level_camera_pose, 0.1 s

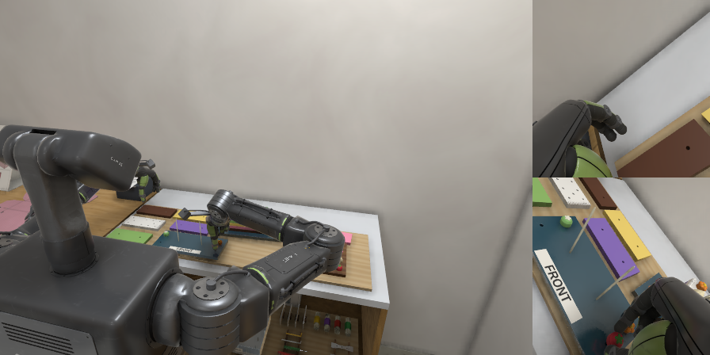R -162 627 860, -1 100 -1, -28 1 96, 6, tips 15 32 125, 15 62 126, 6 44 71, -10 40 63, -21 40 56. L -454 592 1133, 0 100 0, -26 0 -97, 69, tips 15 -5 124, 24 -88 125, 6 -89 125, -10 -40 66, -21 -39 60. Base. Camera 1536, 0 42 91, 100 -1 0
R459657465499600499472501596006t500500500i500500500m500500500r500500500l500500500 L387648533500600500474500403069t500500500i500500500m500500500r500500500l500500500 B500500500

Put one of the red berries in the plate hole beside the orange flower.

R460657465499600499471501596000t500504499i500497499 Lt500501500i500499500l501500500
